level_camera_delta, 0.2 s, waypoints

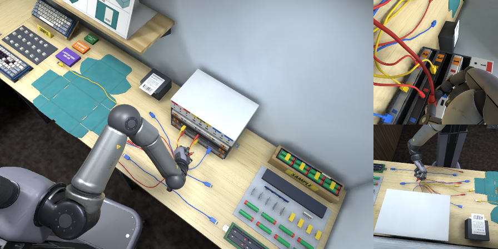R 62 998 365, 62 71 33, -48 1 88, 2, tips 15 29 90, 15 48 92, 6 38 53, -8 36 47. Base. Camera 1130, 5 89 45, 100 -5 0

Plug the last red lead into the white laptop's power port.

R479488558500476500499t501505498i501495498m500499500r500500500 B500500500
